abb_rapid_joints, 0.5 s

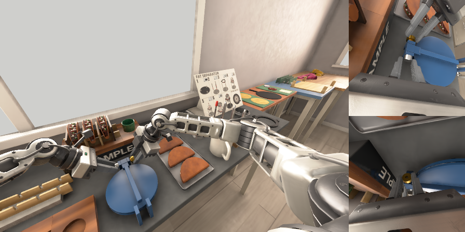R joints 60 44 -65 100 -103 64 132, 504 -109 45, 26 48 -83, -95 -3 -31, 24. L joints 77 24 -91 71 -58 54 -54, 507 -24 38, -9 -71 -70, -99 -2 15, 24. Torso joints 406. Base. Head -32 30. Camera 116 -49 444, 73 -46 -50, -54 -84 0
T_ROB_R: MoveAbsJ [60.4,44.2,-65.4,99.6,-102.8,63.5,132.3], vmax, fine, tool0;
T_ROB_R: g_MoveTo 23.9;
T_ROB_L: MoveAbsJ [77.3,23.6,-91.4,71.2,-57.8,54.2,-53.6], vmax, fine, tool0;
T_ROB_L: g_MoveTo 23.6;
Set_torso [405.5];
Set_base [0.0,0.0,0.0];
Set_head [-32.4,30.1];

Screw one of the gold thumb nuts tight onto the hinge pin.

T_ROB_R: MoveAbsJ [67.9,30.9,-66.0,71.3,-83.2,86.4,126.3], vmax, fine, tool0;
T_ROB_R: g_MoveTo 14.3;
T_ROB_L: MoveAbsJ [83.4,30.7,-103.8,92.0,-83.9,26.1,-42.6], vmax, fine, tool0;
T_ROB_L: g_MoveTo 14.6;
